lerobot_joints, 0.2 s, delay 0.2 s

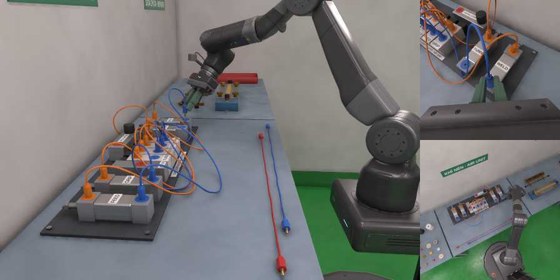R joints 34 45 58 42 70 -87, 640 -281 897, 50 42 -76, 64 -76 0, 14. Torso joints 320. Base. Camera 457 857 1194, 9 -93 -34, -100 -9 -1
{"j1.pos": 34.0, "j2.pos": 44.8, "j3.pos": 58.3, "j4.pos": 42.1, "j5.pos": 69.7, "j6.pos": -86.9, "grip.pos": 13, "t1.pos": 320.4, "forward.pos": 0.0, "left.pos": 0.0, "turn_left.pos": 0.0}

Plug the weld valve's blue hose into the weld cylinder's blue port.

{"j1.pos": 34.0, "j2.pos": 45.0, "j3.pos": 58.9, "j4.pos": 42.1, "j5.pos": 69.1, "j6.pos": -87.3, "grip.pos": 0, "t1.pos": 320.4, "forward.pos": 0.0, "left.pos": -0.1, "turn_left.pos": 0.0}
